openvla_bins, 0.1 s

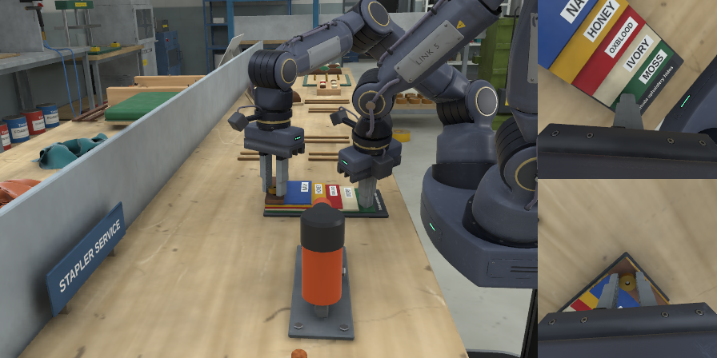R 10 16 951, 2 94 33, -76 -21 62, 25. L 187 40 947, 4 82 57, 87 -32 39, 0. Base. Camera 388, -2 -94 -34

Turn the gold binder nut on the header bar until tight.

128 128 128 128 170 142 29 128 128 128 128 128 128 1 128 128 128
